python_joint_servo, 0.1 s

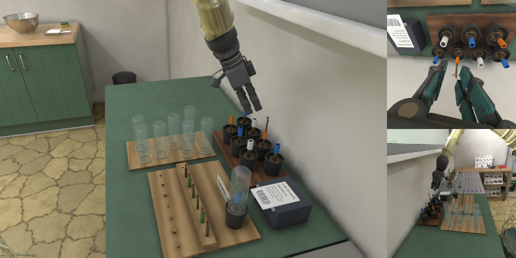R joints 136 26 9 99 -80 -41 103, 830 -450 249, 29 -37 -88, 81 59 1, 27. Torso joints 721. Base. Camera 133 -760 644, 66 51 -55, 62 -79 1
arm.servo_j([2.374, 0.461, 0.159, 1.720, -1.398, -0.722, 1.797])
arm.gripper.move(0.027)
torso.move(0.721)
base.move(0.000, 0.000, 0.000)

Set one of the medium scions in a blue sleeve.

arm.servo_j([2.398, 0.428, 0.122, 1.845, -1.480, -0.677, 1.946])
torso.move(0.719)
